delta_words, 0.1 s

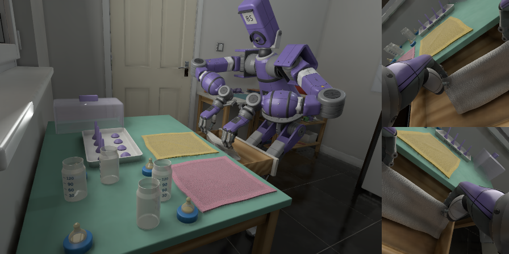R 118 376 1129, 2 100 1, -88 2 -47, 2, tips 15 41 122, 20 59 126, 3 58 125, -13 53 122. L 203 375 957, 2 100 1, 88 -2 47, 1, tips 16 -42 122, 22 -59 125, 4 -58 125, -12 -53 122. Base. Camera 1142, 2 30 95, 100 -7 0

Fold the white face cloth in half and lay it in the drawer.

R right 3 up 14 away 1 tipaway 0 close 2t504526488i500482493m501490496r500499500 L right 3 up 14 away 1 tipaway 0 close 1t502478489i498518493m500507497r500500500 B500500500
